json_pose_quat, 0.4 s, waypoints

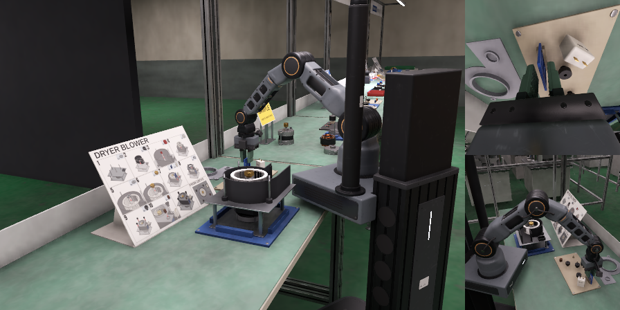R 554 133 65, 0 0 -100, -85 -53 0, 20. Base. Camera -864 1072 550, 82 -50 -26, -53 -85 -3
{"arm": {"position": [0.554, 0.133, 0.065], "rotation": [0.000, 0.875, -0.485, 0.002], "gripper": 0.020}, "base": [0.000, 0.000, 0.000]}

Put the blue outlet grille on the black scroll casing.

{"arm": {"position": [0.554, 0.133, 0.061], "rotation": [-0.005, 0.873, -0.488, 0.002]}}
